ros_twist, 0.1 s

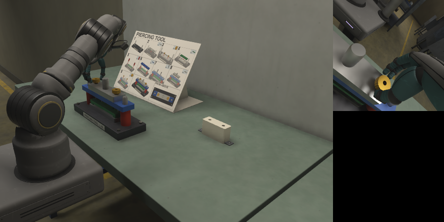R 373 307 149, 0 0 -100, -100 4 0, 33, tips 13 16 104, 20 62 106, 6 62 106. Base. Camera -134 -708 500, 60 70 -40, 77 -64 2

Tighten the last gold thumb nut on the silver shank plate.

twist: {linear: {x: 0.000, y: 0.000, z: 0.000}, angular: {x: 0.00, y: 0.00, z: 0.00}}
gripper: {position: 0.031}
thumb: {thumb_x: -0.010, thumb_y: 0.010, thumb_z: 0.010}
index: {index_x: 0.000, index_y: -0.028, index_z: 0.000}
middle: {middle_x: -0.001, middle_y: -0.032, middle_z: 0.002}
cmd_vel: {linear: {x: 0.000, y: 0.000}, angular: {z: 0.00}}
